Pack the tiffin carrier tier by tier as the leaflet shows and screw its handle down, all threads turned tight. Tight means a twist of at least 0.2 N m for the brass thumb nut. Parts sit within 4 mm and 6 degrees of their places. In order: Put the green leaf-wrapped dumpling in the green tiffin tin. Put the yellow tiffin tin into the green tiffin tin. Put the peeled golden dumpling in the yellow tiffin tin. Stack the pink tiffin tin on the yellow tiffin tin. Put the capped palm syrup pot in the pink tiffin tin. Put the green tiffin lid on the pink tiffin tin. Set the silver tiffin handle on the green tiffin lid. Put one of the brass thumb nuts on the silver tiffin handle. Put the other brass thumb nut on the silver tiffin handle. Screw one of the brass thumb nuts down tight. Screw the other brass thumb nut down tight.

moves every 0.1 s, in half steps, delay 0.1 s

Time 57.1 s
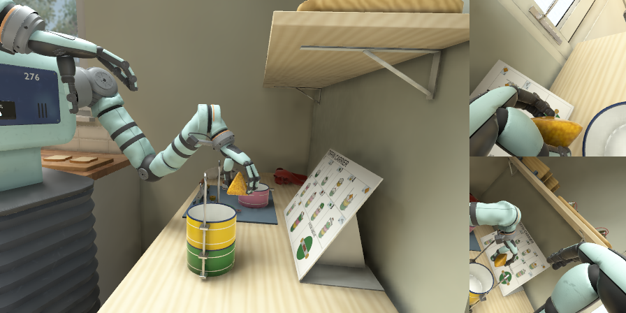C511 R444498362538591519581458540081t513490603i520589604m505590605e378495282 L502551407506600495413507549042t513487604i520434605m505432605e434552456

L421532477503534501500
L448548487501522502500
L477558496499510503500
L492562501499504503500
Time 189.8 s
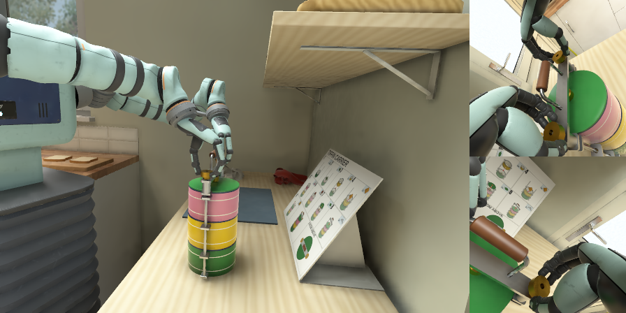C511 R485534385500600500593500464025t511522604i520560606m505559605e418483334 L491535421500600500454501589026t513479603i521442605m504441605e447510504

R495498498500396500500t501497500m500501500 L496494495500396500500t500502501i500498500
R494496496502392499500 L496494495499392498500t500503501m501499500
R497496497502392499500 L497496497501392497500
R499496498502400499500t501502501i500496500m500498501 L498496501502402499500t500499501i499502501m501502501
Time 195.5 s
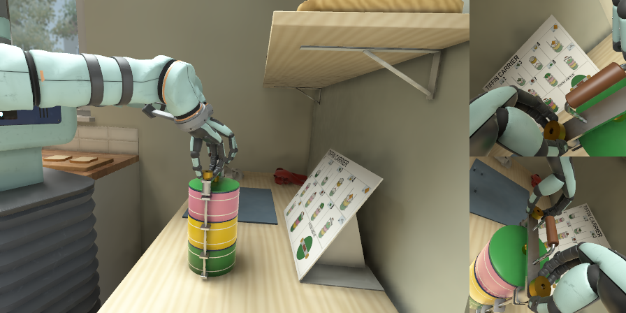C511 R486535385500600500569500573023t512522604i520558605m505557605e414494322 L491535421500600500401500490023t513479605i520444606m505443606e457500492

R495498498500568500500t502515495i499493498m500493497 L495498498500568500500
R496496500500596500500t501516495m500492497 L495498498500598500500t501485496i498509498m500507498
R496494501499606498500t502518494i499491498m499491497 L496496500500608500500m500508498
R496494501499608498500t503520493i499490497m499490496 L497496499499608498500i499509497m500508497
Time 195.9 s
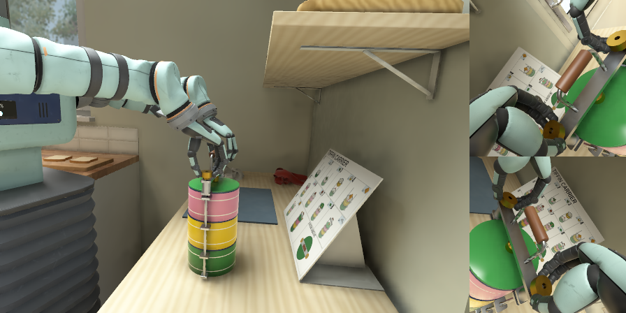C511 R485535385499600500596501528019t512525603i520556605m506556604e414488321 L491535421499600501410499543019t512476604i520444605m505444605e452505500

R497494499499610498500t504522492i498489497m499489496 L497498499497608499500i499508498m500507498e483522513
R497494499499584498500t502511497i499494499m500495498 L497496497497582499500t501493498i500504499m500503499
R497494499499540498500t500499500i500501500m501501500 L499496496499540498500t500499500i500499500m500499500
R497494497m501502500 Lt500501500i500499500
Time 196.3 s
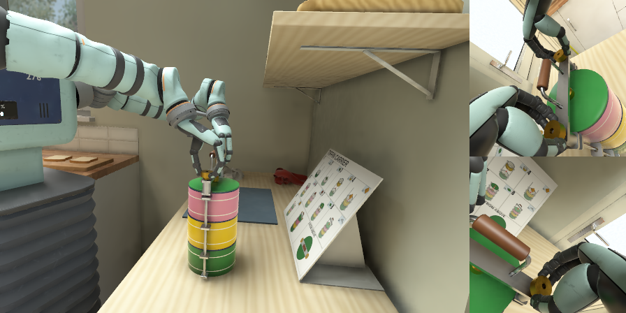C511 R486535386500600500592500461019t511524604i520556605m505555604e418481334 L491535421500600500456500590020t513477604i520445605m505445605e448508504

R496494495498500501500t500499500i500502500m501502500 Lt499501500i499498500m500498500
Rt500499500i500503500m500503500 L497496497500498500500t499501499i499497500m500497500
R496498501500498500500t500498500 Lt500501499i500496500m500496500
R496498501500474500500 L498498501500474500500t500503500i500495500m500495500
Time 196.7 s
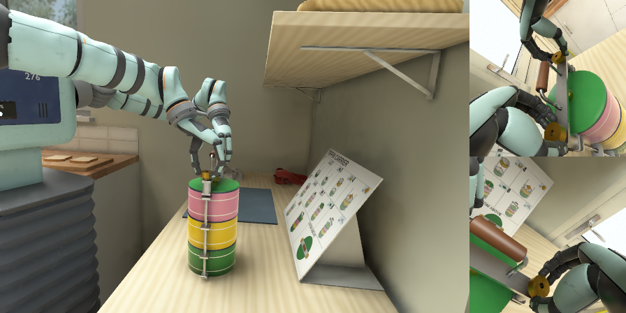C511 R485534385500600500592500460024t511522604i520559605m506558605e418480335 L491535421500600500457500590026t512480604i519442605m505442605e448509504

R497498499500432500500t500498500m500502500 L496498501502430499500t501503500i501497500
R497498497500404500500t501497500i500501500 L495496498502402499500e512484491
R494496496503394501500m500502500 L496494495500396500500
R496496495503392501500t501497500 L496496495500394500500
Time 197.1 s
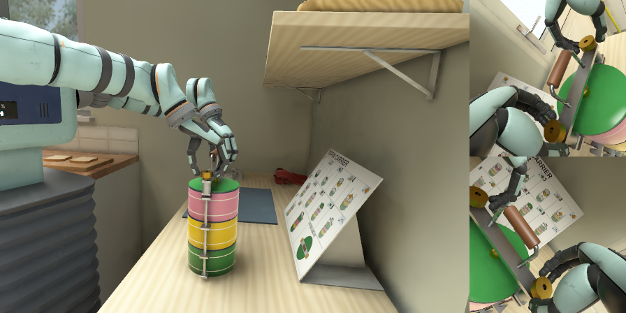C511 R485535386499600499599501513028t512520604i520560605m505560605e416485326 L491535421499600500416499555032t513483604i520438605m505438605e449506504

R499498496502392499500t501498501 L497498499502392499500
R500498500504418499500t501503501i500496501m500496501 L500496500501418497500t500495500i500505500m500505500
R499498503504462499500i500501501 L500494500501462497500
R496496501t500505500i500501500m500496500 L496496501i500506500m500505500
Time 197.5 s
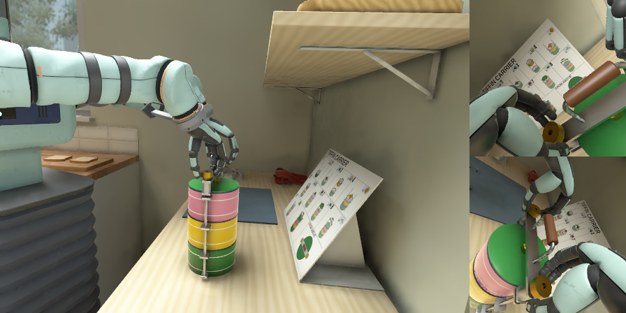C511 R486535385500600500570500572028t513519604i520560606m505560605e414493321 L492535421500600500400500491029t513481604i520440605m505440605e457501493

Rt500504499i500496499 Lt500496500m500503500
R496496500500526500500t501514496i499489498m500493497 L494496500500526500500t500493499i499504499m500503499
R497498497498568501500t502524491i498484496m499488495 L495496498501568502500t501482494i499508497m500508496
R495496498498596501500t503529487i498484495m499485493 L496498500500596500500t501482494i499509497m500509496e458532554
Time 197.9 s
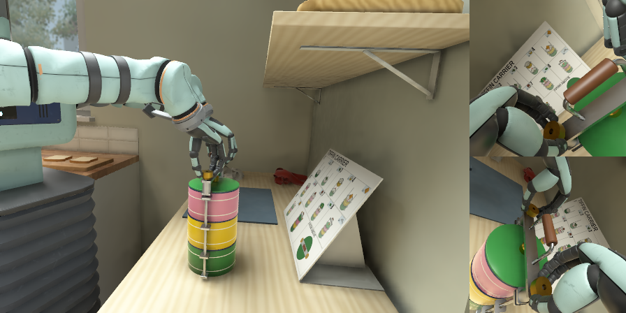C511 R485535385499600500579500561020t513524604i520556605m506557605e413493321 L491535421499600500400499505020t514477604i520445605m505444605e456501494

R496496500500606500500t503526489i498486495m499486494 L498498501499608498500t501481494i499511497m500511496
R497496499501608497500t502524491i498487496m500486495 L499496503499610498500i498510497
R497496497499608498500t502520492i498488496m500487495 L500496500499610498500t500483495e483518513
R497496497499584498500t501511497i499494499m500494498 L499496498497584499500t500492498i499505499m500505499
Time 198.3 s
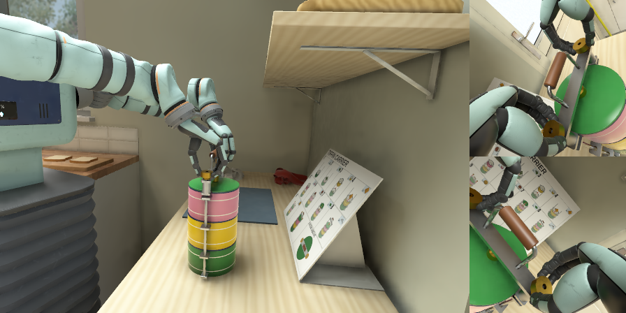C511 R485535386500600500599500487018t513525604i520555605m505557605e416483327 L491535421500600501434499575018t515475604i520446605m506444605e449506504

R497496497499540498500t500501500i501500500m499500500 L499496498497538499500t499500500i501500500m500500499
Rt499500500i500501500m499501500 Lt499501500i501499500m500499500
Rt500500499i500502500m500502500 Lt499501499i500499499m500498499
R497496497t500499499i499502500m500503500 Lt499502500i500498500m500498500
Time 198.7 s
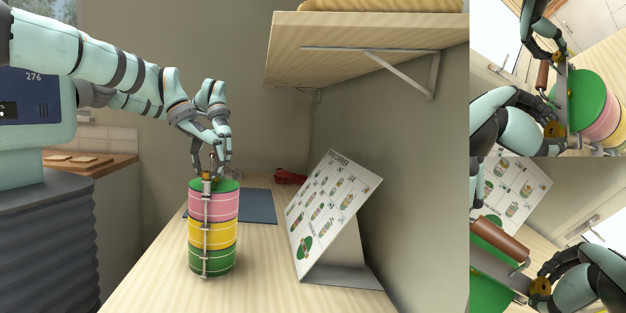C511 R485535385501600500592499460022t514523604i521557605m505558605e418479335 L491535421501600500457500590021t515477604i521444605m506443605e448508504

Rt500498500i500503500m500503500 Lt499502500i500497500m500497500
Rt499498500i500503500 Lt499503500i500497500
Rt499498500
Rt500499500i500501500 Li500498500
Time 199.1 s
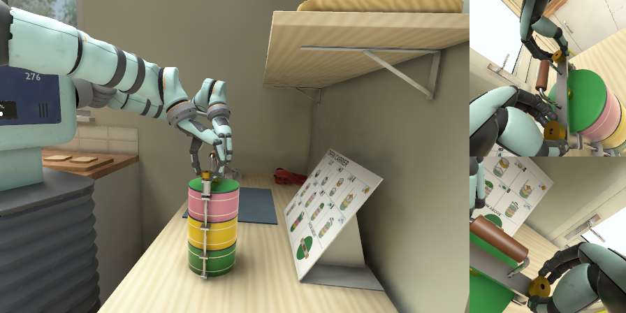C511 R486535385500600500592499460027t513521604i521560605m505561605e418479335 L491535421501600500457500590027t514480604i521442605m506440605e448508504

Rt500499500 Lt499501500i499498500m500499500
R496496500500492500500t500498500 L496496500500492500500t499502500
R496498500501454502500t500497501i500501500m501501500 L496496500501454502500i499498500m500499500
R497498499501414502500 L495496498501414502500e507484497
R496496495502396499500 L496496495502398499500
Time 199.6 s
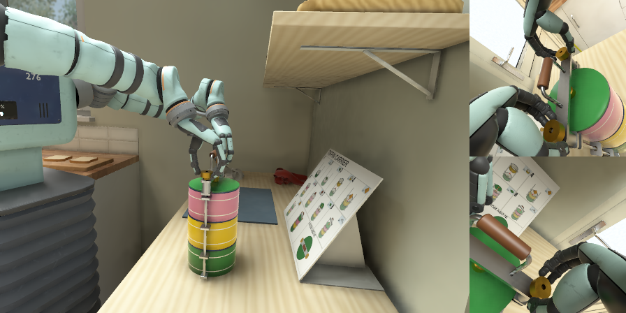C511 R485535386500600500597500474029t513519604i521561605m505561605e417481332 L491535421500600500444500583030t513482604i520439605m506439605e448506505

R496496495502392499500 L496496495501394497500m500499500
R499498496502392499500i499500500 L497496497499392498500
R500498500502400499500t500504500i499497500m500497500 L500496500499400498500t500498500i500501500m500502500
R498498501502438499500t500506500i500495500m500495500 L501494502501440497500t500496500i500504500m500504500
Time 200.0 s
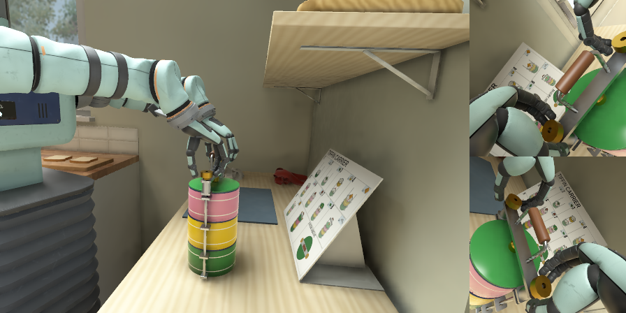C511 R485535385499600499586501551032t513517605i520562605m506562605e414490321 L491535421499600500401499517032t513483604i520438605m506438605e454502498

Ri500495500 L498494501502480499500m500504500
Rt500501500i500499500m499500500 Lt499497500i500504500m500504500
R496496500502510499500t500510498i499496499m500496499 L494496500502508499500t499497500i500504500m500503500
R495496498500546500500t502519494i499491498m499492497 L496498500502546499500t500501500i500499500m499500500
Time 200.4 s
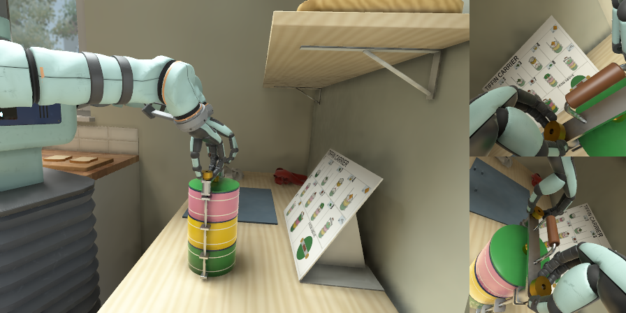C511 R486535385500600500569500573023t513522605i520557605m505558605e414493321 L491535421500600499401500490025t513479604i520442605m506442605e457500493

R495496498500584500500t502516495i499493498m500493498 L495498498501586502500t501490498i500504499m499505498e461534551
R496496501500602500500t502512496 L496498500500604500500t502479493i499510497m499510496
R496496501500608500500i499492498 L499496503497608499500t504469487i498515495m500516493
R498496501499610498500t502512496m500494498 L498496501497610499500t503470486i498514495m500516493
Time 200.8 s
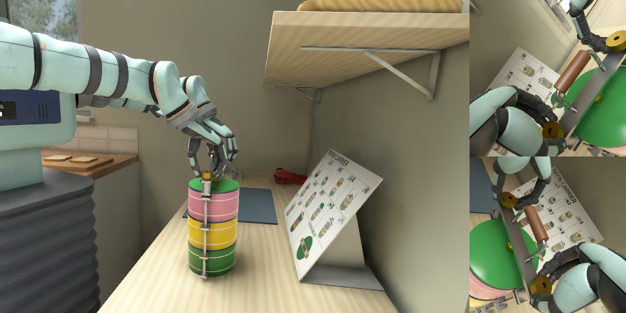C511 R485535385499600500596501527019t512525604i520557605m505556605e414485322 L491535421499600501410499543019t514475603i520445604m505443605e451504501

R497494499499602498500t501510497i499494498m500495498 L499496498497602499500t501479491i499510497m500512495e491520504
R497494497499562498500t501504499i499499499m500499499 L501494497497562499500t499493498i500503499m499504499
Rt501500500i500501500m500501500 Lt499501500i500499500m499499500
Rt501499500i500502500m500502500 Lt499502500i500498500m500498500
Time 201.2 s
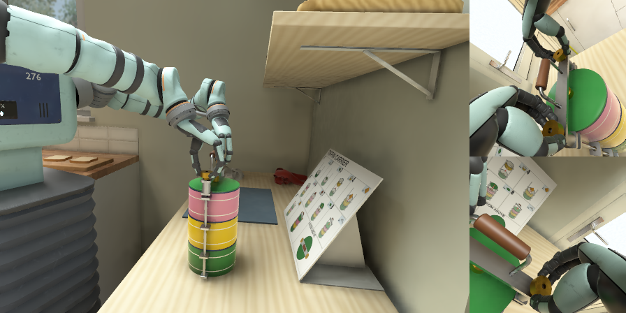C511 R485535386500600500592500461020t512524604i520556605m505556605e418478335 L491535421500600500456500590018t515474603i520445604m505443605e448507504

Rt500499500i500503500m500502500 L494496496t499502500i500498500m500498500
R497496499t500499500i500503500m500503500 Lt499502500i500497500m500497500
R498498501500492500500t500498500i500503500m500503500 L498498501500492500500i500498500
R498498501501454502500t500498500 L500498500500454500500
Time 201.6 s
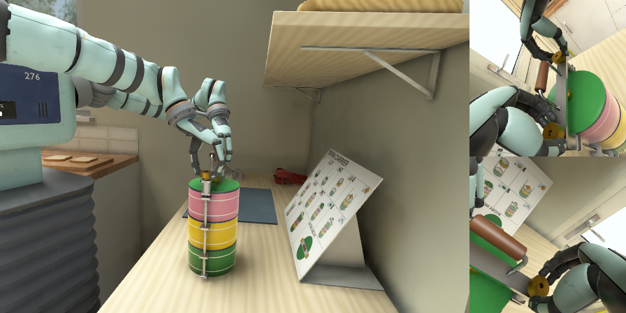C511 R485534385501600500592500460025t512522604i520559605m505558605e418478335 L491535421500600500457500590024t514478604i520442604m505441605e448507504

R497498499501414502500 L497496499502414499500e507484497
R494498496500396500500t500497500 L494496496502398499500t500502500i500499500
R494498496502392499500m500501500 L493496494500394500500t499503500
R497496497502392499500 L497494497500392500500i500499500
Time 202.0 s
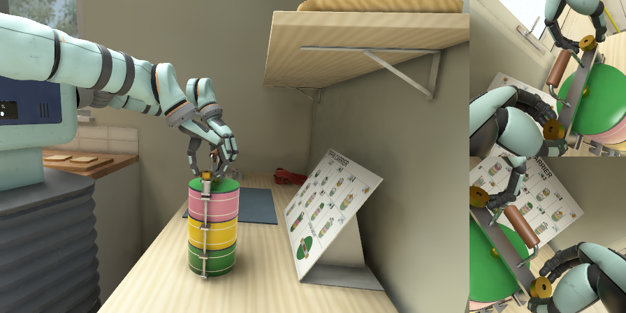C511 R485535386499600499599501513029t512520604i520561605m505561605e415484324 L491535421500600501417499555026t514479604i520441605m504439605e450504503

R499496498502400499500t501503500i500498500m500498500 L500494500501400497500t499499501i500501501m501502501
R500496500504438499500t501504500i500496500m500496500 L501496502501440497500t499497501i500503501m501504501
L498496501502480499500m501505500
Rt500503500i500496500m500496500 Lt500499500i500501500m500501499
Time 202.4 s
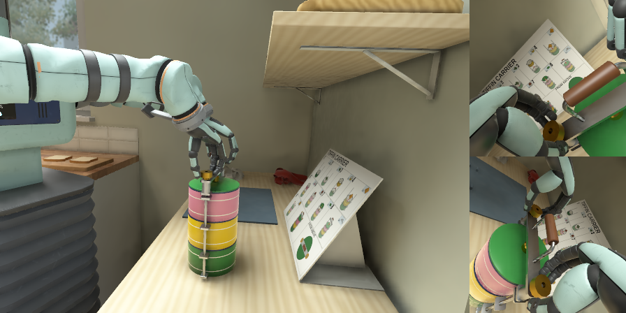C511 R486535385500600500570500572027t513520604i520560605m505559605e414492321 L492535421500600500400500492026t513480604i520441605m505441606e457500493

R494496500500508500500t500503500i500499500m500499500 L494496500500508500500t501491498i499504499m500505498
R495498498500546500500t502517495i499493499m500493498 L493498498500546500500t501484495i499507498m499508497
R495498498500586500500t504530487i498486496m499487494 L495498498500586500500t501490498i499505499m500506499e461532551
R496496500500602500500t504531485i498484494m499485493 L496496500500604500500t500490497i499506498m500507498
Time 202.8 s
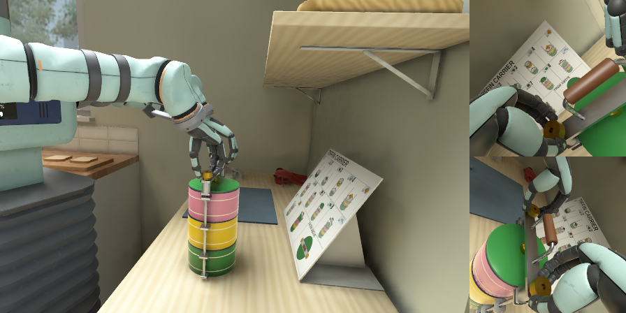C511 R485535385500600500579500561021t513524604i520558605m505557605e413490320 L491535421500600500400500505020t513476604i520443605m505443605e456501496

R496496501500608500500t504528488i498483494m499486494 L496496501500610500500t500490497m500508497
R498494501499610498500t504524490i498485495m500488496 L498496501497610499500t500489497
R500494500497600499500t503517494i498490497m500492497 L499496498497600499500t500491498m500506498e489522506
R499494498497562499500t502506498i499497499m500498499 L499494498497562499500t500497499i500501500m500502500
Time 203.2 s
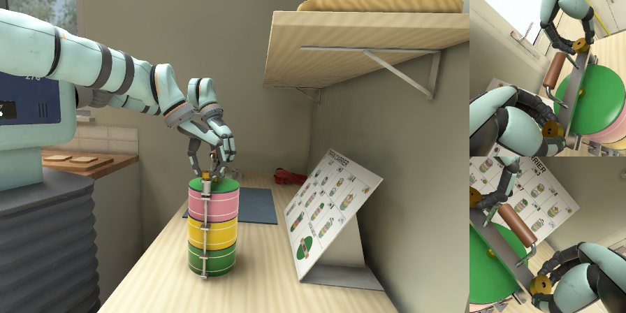C511 R485535385500600501599501486017t511526603i521556605m504554604e416480329 L491535421500600501435499576018t514475604i520445604m505443605e448505505

Rt501500499i500501500m500501499 Lt499500500i500499501m500499501
Rt501500500i500502500m500502500 Lt499501500i500498500m500498500
Rt501499500i500503500m500502500 Lt499501500i500498500m500497500
R496496500500498500500t501499500i500503500m500503500 Lt499502500i500497500m500497500
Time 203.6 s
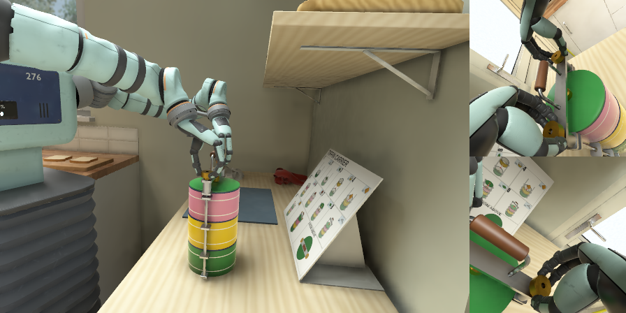C511 R485535385500600500591500460021t511524603i521558605m504556604e418478336 L491535421500600500457500590021t514477604i520444605m505442606e448507504

R498496501500490500500t501499500i500503500 L498498501500490500500t499502499i500497500m500497500
R498498501500454500500t500499500i500501500 L498498501500454500500t499502499
R496498500500414500500 L497498499500414500500t500502500
R494496496500396500500 L496496495500398500500t500503500i500499500e519488478
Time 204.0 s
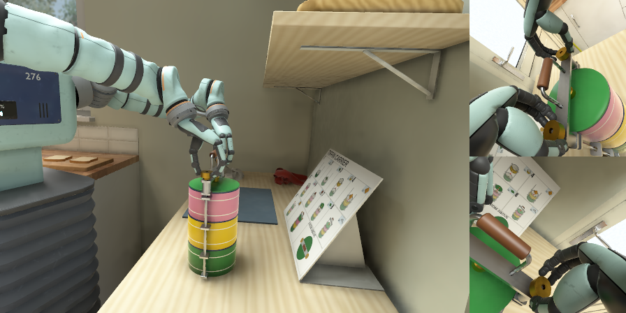C511 R486535386500600500597500474025t512522604i521561605m504559604e417479332 L491535421500600500444500583027t513479604i520441605m505439605e448505505

R495496493502394499500 L495494493502394499500
R498498494503392501500 L497496497502392499500i500499501
R499498498502400499500t501501501i499498501m501500502 L498496501501400497500t499498501i500501501m501503500
R499498503504438499500t501499500i499500500m501502501 L498496501501440497500t499496501i500504501m501505500
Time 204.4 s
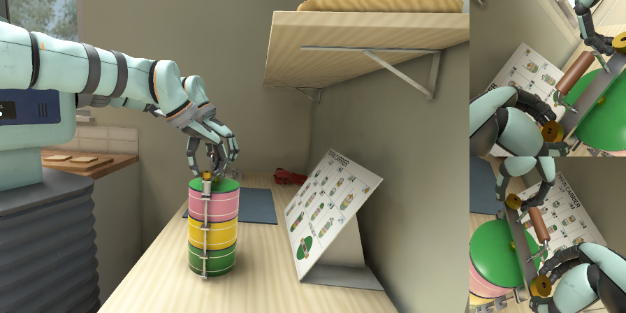C511 R485535385499600499586501552025t511522604i521561605m504559604e414488321 L491535421499600500401499517030t513482604i520440605m505439605e454502498

Rt502509498i499496499m501497499 Li500505500m500505500
R494496502500498500500t503523492i498488497m500489496 Lt500496499i500504499m500502499
R496496500500510500500t505535484i498482494m499483493 L494496500500508500500t501487497i499507498m499507498
R496496500500546500500t505535482i498482494m499483493 L496496500501546502500t501486496i499507498
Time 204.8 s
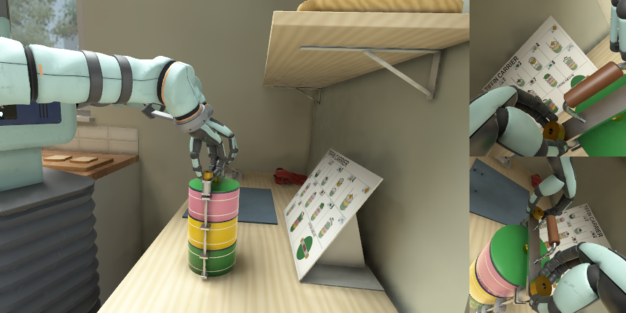C511 R485535385500600500569500573020t512525603i520557604m505558604e414492321 L491535421500600500400500491023t513479605i520443606m505443606e457499493

R496496500500584500500 L496496500501586502500i499508498m500508498
R497496499500604500500t504531485i498485495m500485494 L496496500500604500500t501486495i499509497m500507497
R497496499500608500500t504527488i498487496m500486495 L497496499499608498500m500508497e463522544
R497496499499608498500t503523490i498489497m500489496 L497496499497608499500m500507497
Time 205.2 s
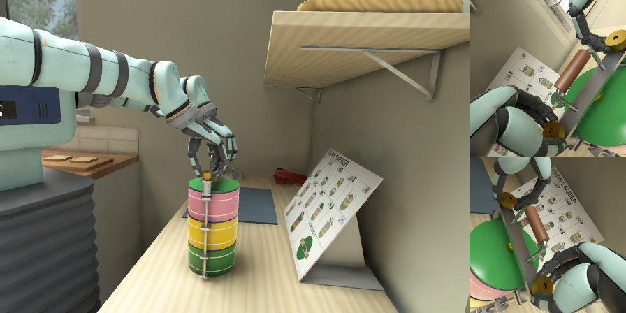C511 R485535385499600500596501527017t512527603i521556604m504557604e414484322 L491535421499600501410499543020t513476604i520444605m505444605e451503502

R499496496499602498500t502516494i498493498m500492497 L499496498497602499500t500490497i499507498m500505498
R499494496499564498500t500506498i499497499m500497499 L499494498497562499500t500496500i500502500m500502500
Rt499500500i501500500m500501500 L499494496498520501500t500501500i500499500m500499500
R496496495t500499500i501501500 Lt499501500i500499500m500498500
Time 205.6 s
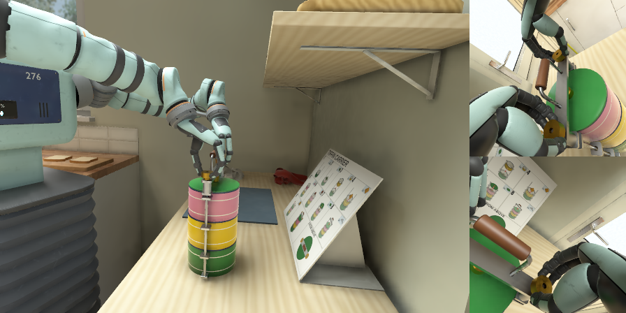C511 R486535386500600500592500461019t513525604i520556605m505557604e418477335 L491535421500600500456500590020t514476604i520444605m505444605e448506505

Ri500502500m500502500 Lt499501500i500498500m500498500
Rt500499500i500503500m500503500 Lt499501500i500497500m500497500
Rt499498500i500504500m500504500 Lt500502500i500497500m500497500
Rt499498499i500503500m500501500 Lt500502500m500497500
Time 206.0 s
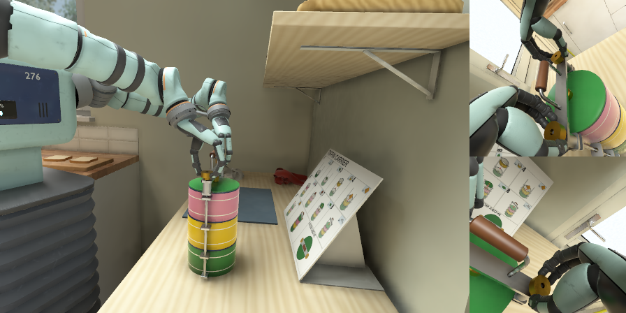C511 R485535385501600500591500460024t513523604i521559605m505559604e418477336 L491535421500600500457500590025t513480604i520442605m505442605e448506505

Rt499498499i500501500m500499500
R496496500500492500500i500498500m500498500 L497498499500492500500i500499500
R496496500501454502500t500499500 L496498500502454499500t500501500e501494502
R496498500501412502500t500497501i499499500m500500501e486526435 L496496500502414499500t500502500i500499500
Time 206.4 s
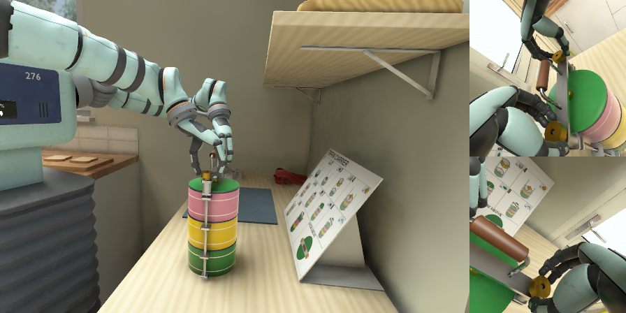C511 R486535385500600500592500462028t512521603i521561605m505560604e418477335 L491535421500600500455500589029t513481604i520440605m505439605e448505505

R494498496500394500500i499501501m500501501 L494496496500396500500
R495496493502390499500 L496496495499390498500
R499498496502390499500m501501500 L497496497501390497500
R499498498502398499500t501502500i500497500m501500500 L499494498502398499500t500497500i500503500m500502500
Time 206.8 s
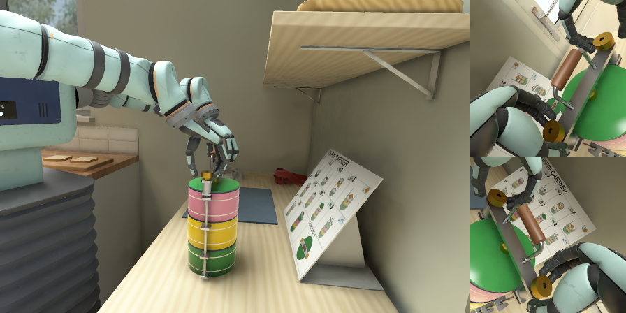C511 R485535385499600499594501534031t512518604i520561606m505561605e414484322 L491535421499600500407499536031t513483604i520439605m505439605e452502501

R500498500504438499500t501505500i500494500 L498494501501438497500t500495500i500505500m500505500
L496496501
R497496503500498500500t500504500i500499499 Lt500498500i500502500m500502500
R496496501500508500500t500507499i499495499m500495499 L494498502501508502500t500491498i499504499m500503499
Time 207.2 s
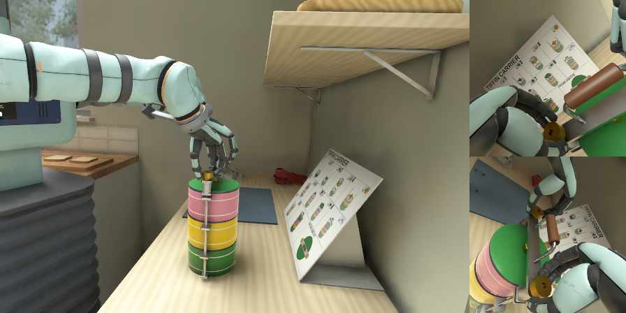C511 R486535385500600500568500574026t513521604i521558606m506561605e414491321 L491535421501600500401501489024t513479604i520443605m505443605e458498492

R495496498500546500500t502518494i498489497m499490497 L496498500501546502500t501481494i499509498m500508497
R495498498500586500500t504529488i498484495m499485494 L497498497500586500500t501479493i499510497m500510496e461534551
R496496500500602500500i498484494 L496496501500604500500t501480493i499510497m500510496
R496496501500606500500t504524490i497483494m500489496 L496496501500608500500t502480493i499510497m500511496
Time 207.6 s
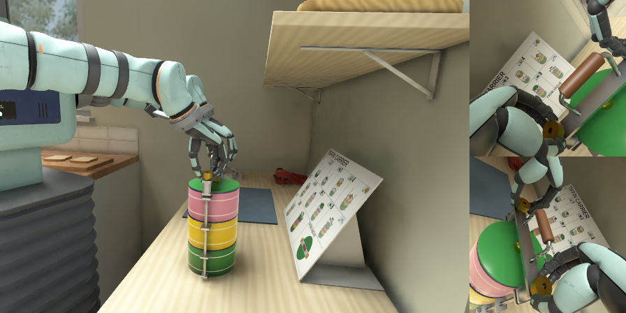C511 R486535385500600500588500547018t512525603i520556605m505556604e414485321 L491535421499600501402499522019t513475604i520445605m505444605e453502499

R498496501499610498500t504521492i497484495m500491497 L497496499497608499500t502479493i498511497m500512496
R497494499499602498500t503515495i498490497m500494498 L499496498497602499500t501485495i499508498m500508497e488518509
R497494497499562498500t501506498i500497499m500498499 L499494498497562499500t500495498i500502499m500503499
Rt500500499i501501500m500501500 Lt499500500i500499500m500499500
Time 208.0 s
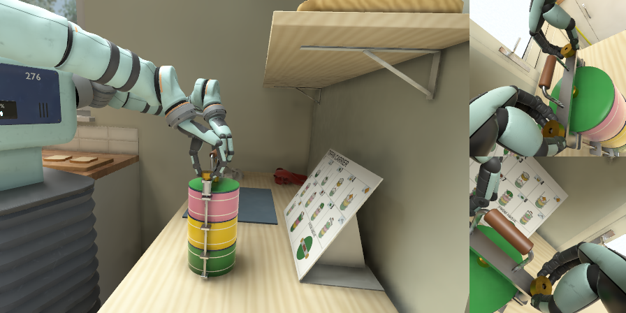C511 R486535386500600501595500470018t511525604i521556605m505556604e417476334 L491535421500600501448499586018t514476604i520445605m505445605e448505505

Rt501500500i500502500m500502500 L496496495500502500500t499501500i500498500m500498500
Rt501499500i500502500m500502500 Lt499501500i500498500m500497500
Rt500499500i500503500m500503500 Lt500501500i500497500m500497500
R498498501498492501500t500498500i500503500m500503500 L498496501500490500500t500502500i500497500m500497500
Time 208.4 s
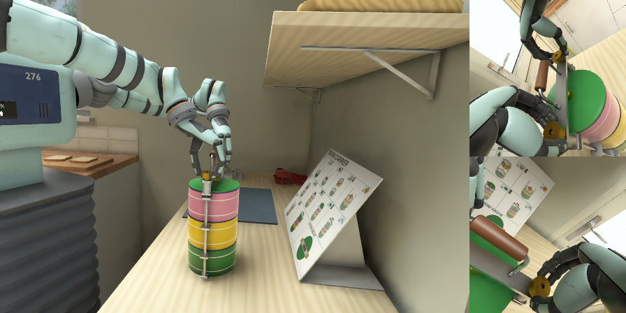C511 R486535385501600500592500461023t511523604i521558605m505557604e418475336 L491535421500600500456500590023t513479604i520443605m505442605e448505505

R498498501499454503500t500498500i500503500m500501500 L498498501500452500500t500502499
R497498499501414502500 L497498499500414500500
R496498495502396499500t501497500 L496496495502398499500t500502500i500498500m500499500e521488477
R493498494502392499500i499501500m500501501 L495494493502394499500
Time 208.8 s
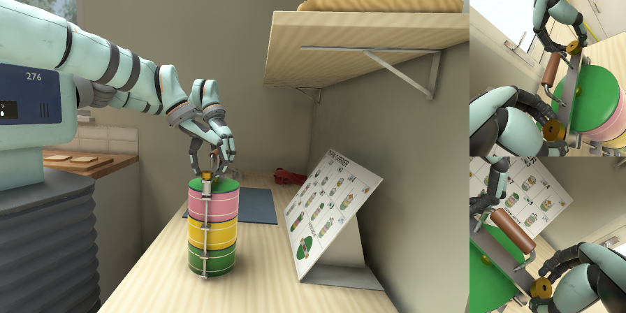C511 R486535386499600499600501494027t511521604i521561605m505559604e416478328 L491535422500600500428500569028t513480604i520441605m505440605e448503505

R496496495502392499500t501497501m500502501 L497494497500392500500t499502501
R499496498502400499500t501502501i499497500m500499501 L498496501499400498500t499499500i500502500m500502500
R501498502504438499500t501504500i500495500m500496500 L501496502501440497500t499496500i500504500m500504500
Rt500505500i500495500 Lm500504500
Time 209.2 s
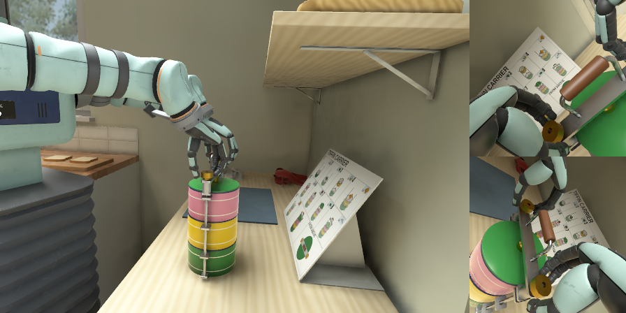C511 R485535385500600499574501567030t512518604i520561605m505561605e414489321 L491535421499600499400499497030t513482604i520439605m505439605e456499495

Ri500498500m500499500 Lt500496500i500504500m500504500
R494496500500508500500t501514496i499494498m500495498 L494496500502508499500t500498500i500501500m500501500
R495496498500546500500t502518494i499492497m500493497 L493498498502546499500t501486496i499506498m500506497
R495496498500586500500t502512496i499495498m500495498 L495498498501586502500t503476491i498511496m500511495
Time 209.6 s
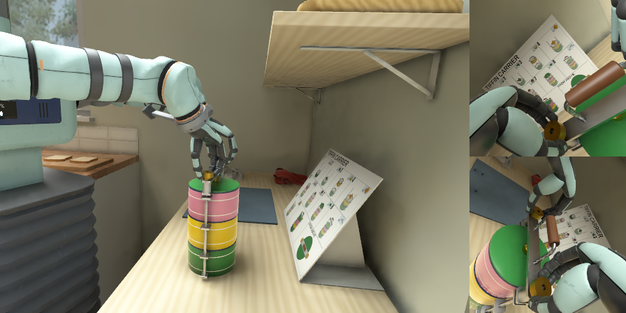C511 R486535385500600500569500572022t512523604i520557605m505557605e414490321 L491535421500600500400500491023t513479604i520443605m505443605e457498493

R496496500500604500500t502512497i499495499m500494498 L496496500500604500500t503476491i498511496m500512495e457524557
R498496501500608500500t501514495i498493498m500492497 L498496501497608499500t502475490i498512497m499514495
R497494499500608500500t502517495i499491498m500491497 L498496501497608499500t501474489i498514496m499515494
R497494497499602498500t501514496i499493499m500493498 L499494498497602499500t501480493i499510497m499511496e488516509
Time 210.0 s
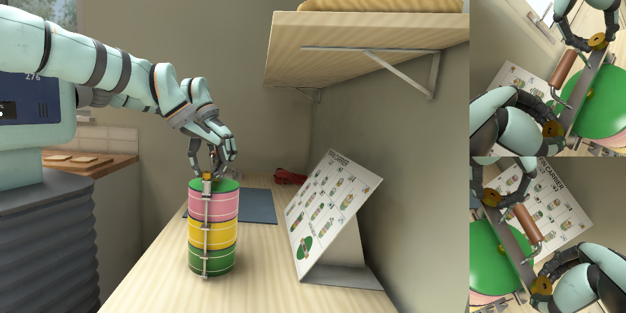C511 R486535385499600500600501508020t513525604i520556605m505557604e415479326 L491535421499600501419499559018t514474603i520445604m505444604e449503504

R499494496499564498500t501505499i500498500m500498500 L499494498497564499500t500494498i500503499m501504499
Rt500499500i500501500m500501500 Lt500501500i500499500m501499500
Rt500499500i500502500m500502500 Lt499501500i500499500m501498500
Rt500499500i500503500m500503500 L496496495t499502500i500498500m500498500
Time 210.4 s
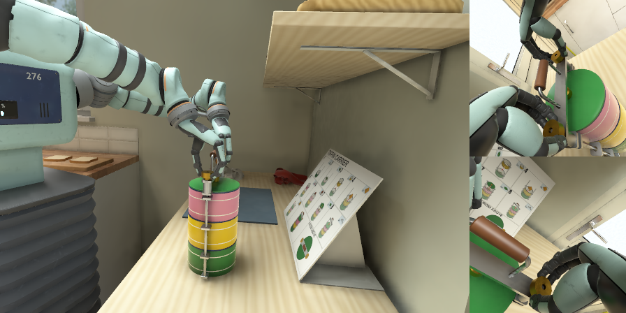C511 R486535385500600500592500461021t512523604i520556605m505557605e418474336 L491535421500600500456500590019t515476604i520444605m505443605e448505505

R496498500500498500500t500499500i500503500m500503500 L497496497500498500500t499501500i500497500m500497500
R496498501500490500500t500498500i500503500 L498496501500490500500t499501500i500498500
R496498500500454500500i500502500 L498498501502454499500t499501499
R497498499500414500500t500497500i499500500 L497498499503414501500
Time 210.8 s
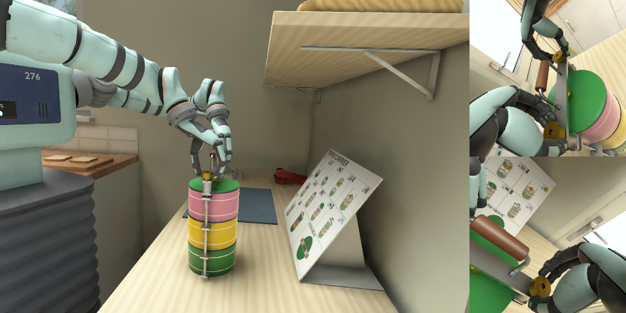C511 R486535385500600500593500464026t513521604i521560605m505560605e418474336 L491535421500600500453500588025t514478604i520442605m505440605e448505506

R496496495500396500500t500497500i499500500 L496496495500396500500t500502500e521490477
R495496493500392500500m500501500 L496496495499394498500
R497498497502392499500t500498500i500501500 L497496497499394498500t500502501i500499500
R500496500502400499500t500502500i500498500m500498500 L498494501502400499500t499500501i500501501m500502501
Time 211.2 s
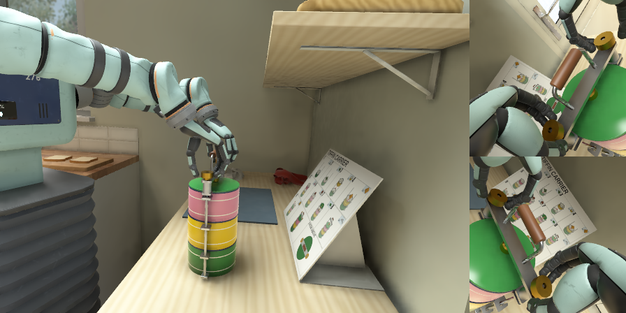C511 R485535385499600499594501535030t512519604i520561605m505561605e414483322 L491535421499600500406499535027t514480604i520441605m505440605e452502501

R500496500504438499500t500504500i501500500m500496500 L498494501502438499500t499497501i500503501m500504501
R498498501 L498496501t499496500i500504500m500505500
R494498502500498500500t500504500i500501500m500496500 Lt500494499m500503499
R494496500500510500500t501508498i499495499m500497499 L494496500500510500500t501486496i499506498m500506497
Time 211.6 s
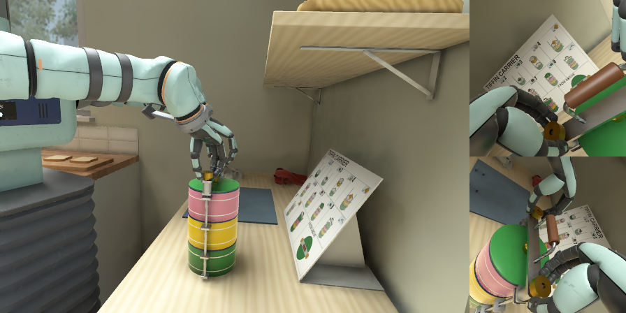C511 R486535385500600500567500574026t513521604i520560605m505558605e414490321 L491535421500600500401500488024t513479605i520444606m505443606e458498493

R496496500500546500500t502521493i498487497m499491496 L496498500500546500500t501485496i499507498m500506497
R496496500500584500500t503526490i498485496m499488495 L496498500500584500500t501485496i499508498m500507498
R496496500500604500500t504527489i499487497m499487495 L496496500500604500500t501484495i499509497m500507497
R496494501500608500500t505528488i499486496m500487495 L496496500500608500500t502483494i499510497m499508497e463518544
